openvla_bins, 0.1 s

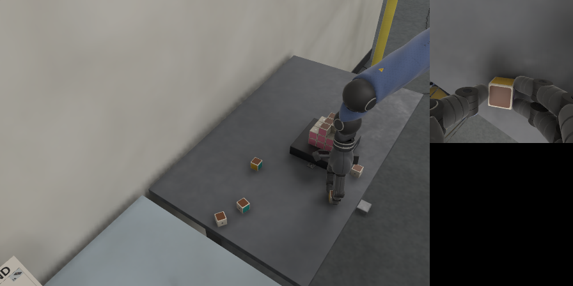R 389 162 1197, 4 85 52, 19 -52 83, 30, tips 0 -27 177, 15 25 178, -15 26 178. Base. Camera 1013, -8 -71 -70

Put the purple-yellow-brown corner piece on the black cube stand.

128 128 128 128 128 128 25 128 130 127 128 126 127 128 126 127 128 128 128
